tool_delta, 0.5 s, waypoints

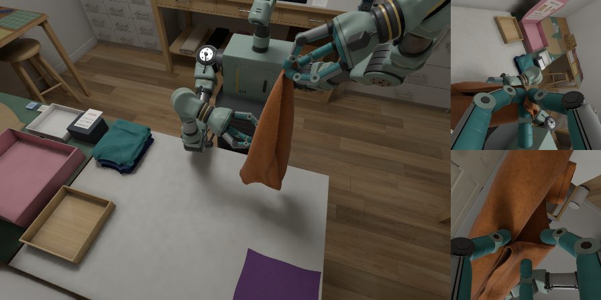R 85 564 455, 89 30 -35, 35 6 93, 45, tips 0 -31 146, 27 15 146, -26 16 146. L 128 282 405, -82 57 6, -57 -82 4, 0, tips 0 9 143, 6 -3 143, -4 -4 141. Base. Camera 863, 0 81 59, 100 0 0

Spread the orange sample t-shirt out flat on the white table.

R480498493500500500501t500499500i500500500m501500500 L500500500500500499522t500480486i473514476m524515477 B500500500
